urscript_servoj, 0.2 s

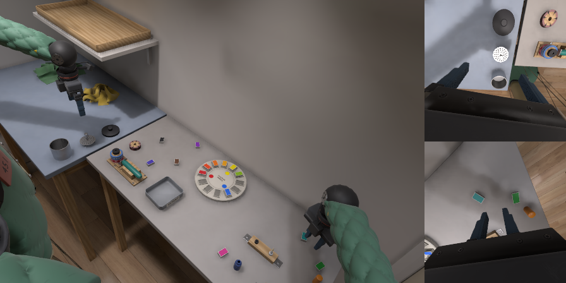R joints 72 56 -92 93 -102 73 -130, 793 -393 78, 2 0 -100, -18 -98 0, 32. L joints 73 101 -96 139 -106 73 -140, 398 502 184, 0 0 -100, 0 -100 0, 110. Torso joints 786. Camera 209 -487 853, 51 54 -67, 78 -61 10
servoj([1.2593, 0.9731, -1.5979, 1.6295, -1.7857, 1.2810, -2.2660]) # right
rq_move(181) # right
servoj([1.2763, 1.7601, -1.6767, 2.4273, -1.8445, 1.2704, -2.4348]) # left
rq_move(0) # left
set_torso([0.786])

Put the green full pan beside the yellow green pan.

servoj([1.2385, 1.0089, -1.5942, 1.5909, -1.7689, 1.2587, -2.3588]) # right
servoj([1.2762, 1.7594, -1.6767, 2.4264, -1.8441, 1.2706, -2.4353]) # left
